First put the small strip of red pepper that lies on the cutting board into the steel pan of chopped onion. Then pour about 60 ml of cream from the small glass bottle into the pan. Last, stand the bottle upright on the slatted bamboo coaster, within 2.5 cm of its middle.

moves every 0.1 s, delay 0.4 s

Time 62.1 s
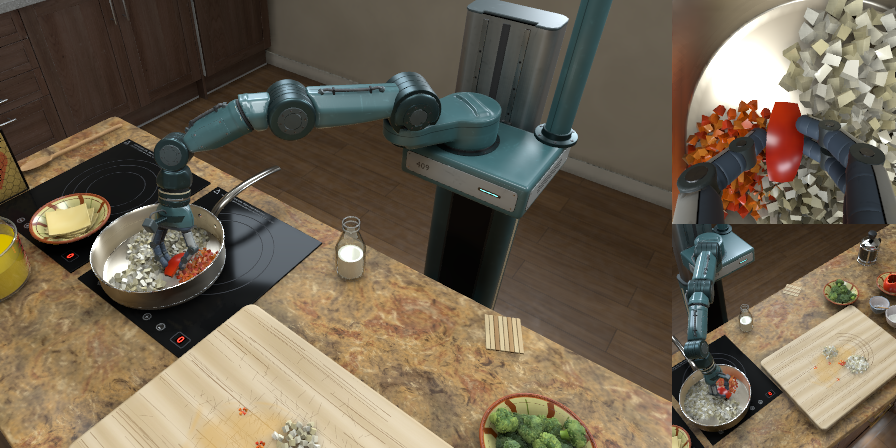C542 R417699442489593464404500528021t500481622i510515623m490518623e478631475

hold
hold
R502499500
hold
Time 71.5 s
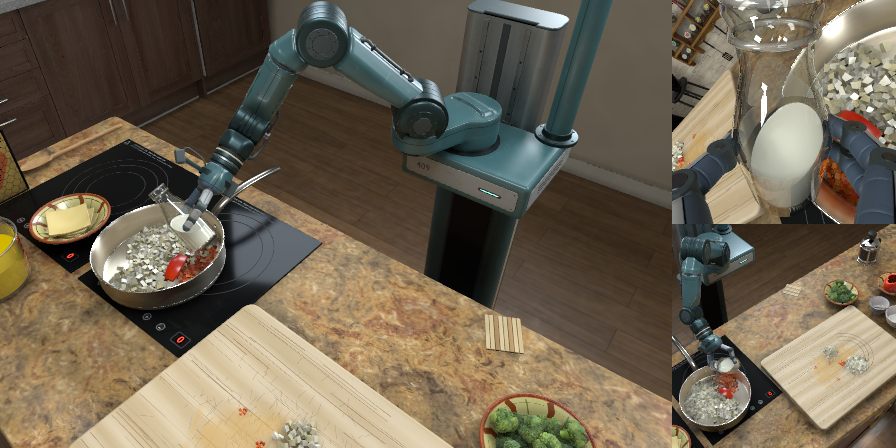C542 R427673440451555432468561573053t500465622i510532623m490533623e492598480

R499511501493501484500
R500510501493501486500
R501508501494501489500
Ri500476494m500475494
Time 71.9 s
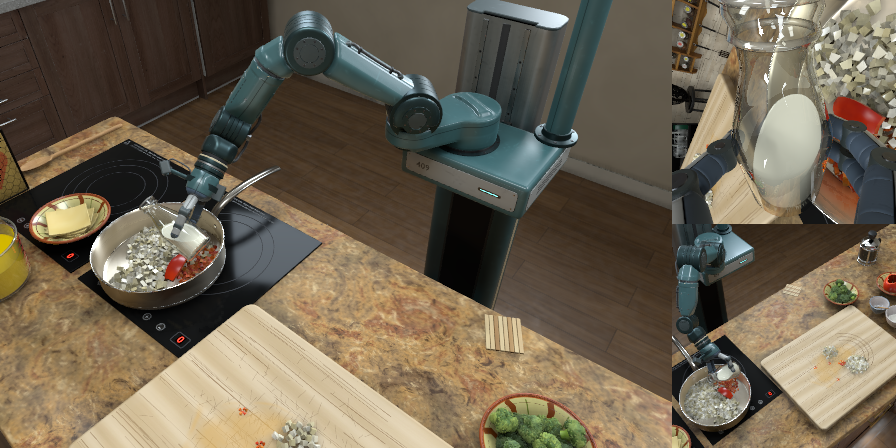C542 R424679440463561430489572568053t500465622i510532623m490533623e486603483

hold
R502498500500500500500
hold
hold
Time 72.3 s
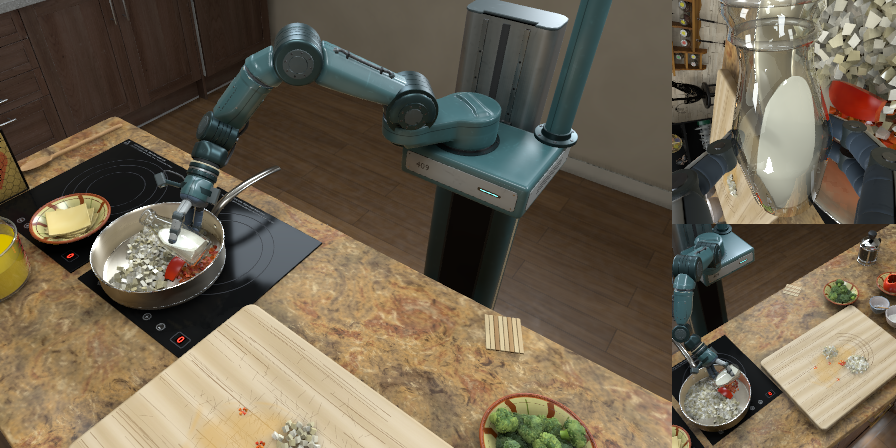C542 R424683440472561426502578563053t500465622i510532623m490533623e482609486

hold
hold
hold
R502497500
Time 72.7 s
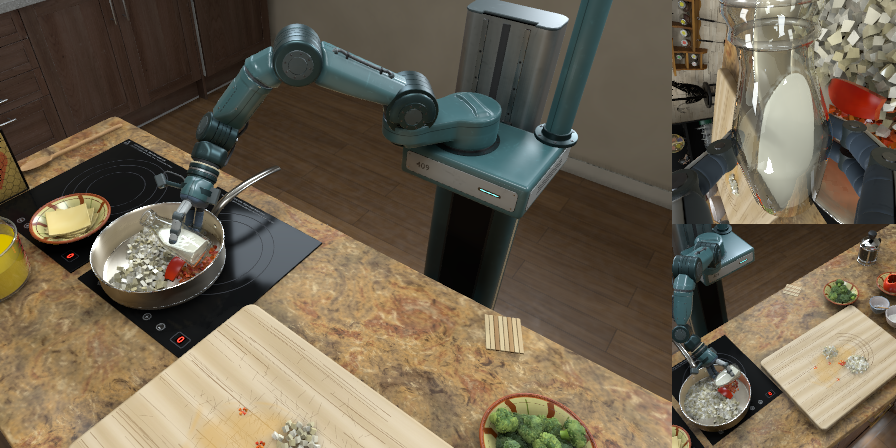C542 R424683440472561426502578563053t500465622i510532623m490533623e482609486

hold
hold
hold
hold
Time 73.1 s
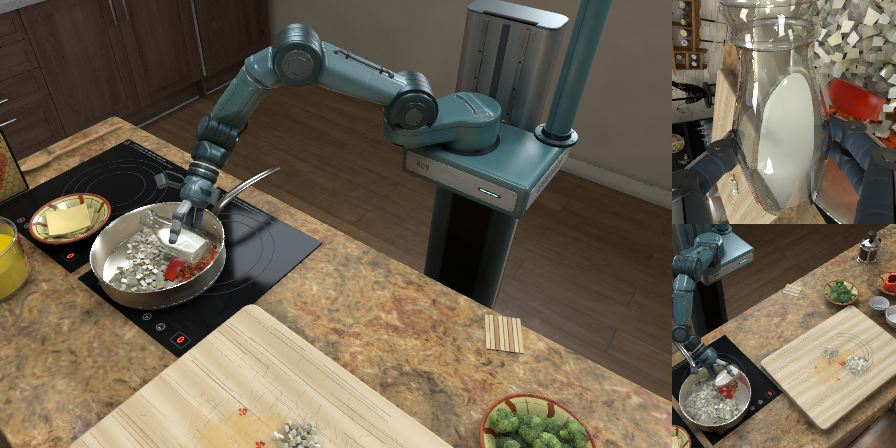C542 R424682440472561426502578563053t500465622i510532623m490533623e482609486

hold
hold
hold
hold
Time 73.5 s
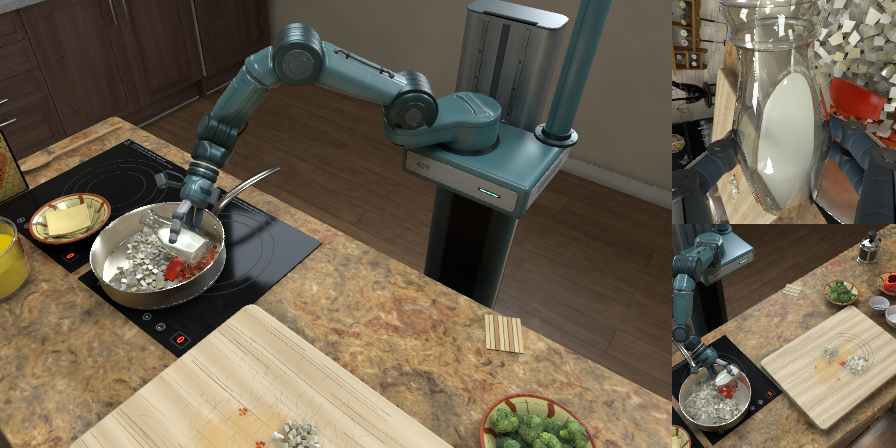C542 R424682440472561426502578563053t500465622i510532623m490533623e482609486

R501502501496500494500
R501505501493500487500
R501506502493500486500
R501504501494500488500
